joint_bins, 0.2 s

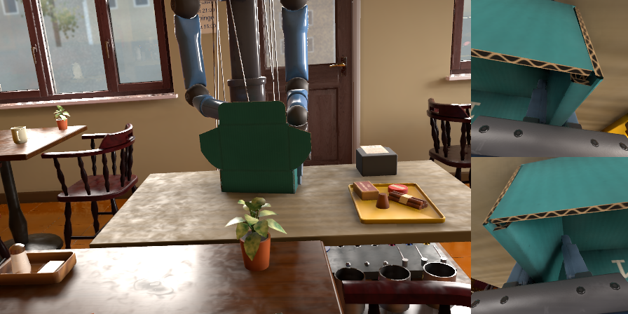R joints -35 -1 89 -22 -75 48, 451 -57 36, 40 -17 -90, 19 98 -10, 37. L joints -5 -3 90 3 -62 -7, 501 170 24, 41 -8 -91, 20 98 1, 13. Torso joints 743. Base. Camera 1863 86 484, -96 -8 -26, -6 100 -7

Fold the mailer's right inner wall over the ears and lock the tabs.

129 127 129 129 129 126 84 128 128 128 128 128 128 27 128 128 128 128
